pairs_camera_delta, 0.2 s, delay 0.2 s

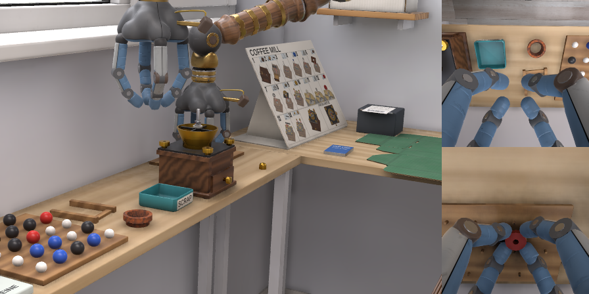R -49 15 1820, -4 97 23, -95 4 -32, 22, tips 0 -21 179, 22 0 179, 0 21 178, -21 0 179. L -130 -92 1381, -4 97 23, 32 23 -92, 31, tips 0 25 178, 25 0 178, 0 -25 179, -25 0 179. Camera 461, 4 -97 -23

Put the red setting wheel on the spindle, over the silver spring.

R: position x=+1 y=-38 z=-16 grip=-15 thumb thumb_x=+0 thumb_y=+9 thumb_z=-5 index index_x=-15 index_y=+0 index_z=-8 middle middle_x=+0 middle_y=-13 middle_z=-7 ring ring_x=+15 ring_y=+0 ring_z=-8 | L: position x=+0 y=+0 z=+0 grip=+1 index index_x=+0 index_y=+0 index_z=+0 middle middle_x=+0 middle_y=+0 middle_z=+0 ring ring_x=+0 ring_y=+0 ring_z=+0
